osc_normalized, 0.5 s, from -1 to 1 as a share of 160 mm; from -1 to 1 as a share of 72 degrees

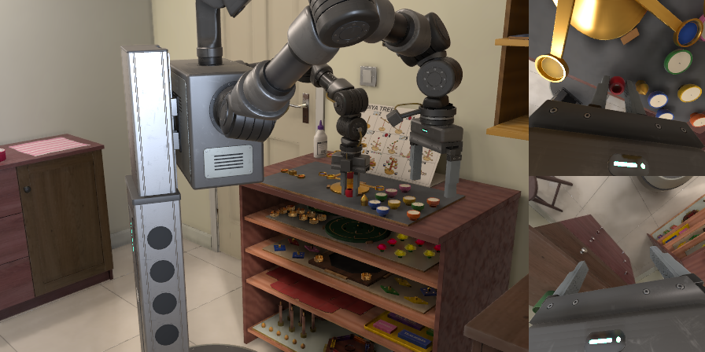R 382 -495 271, 0 0 -100, 0 100 0, 110. L 507 123 43, 0 1 -100, 68 -73 0, 27. Base. Camera -263 -1435 619, 29 91 -29, 95 -30 -2

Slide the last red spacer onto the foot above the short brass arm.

[0.000, 0.000, 0.000, 0.000, 0.000, 0.000, -1.00, 0.199, 0.223, 0.603, 0.007, -0.006, 0.181, 0.62, 0.000, 0.000, 0.000]
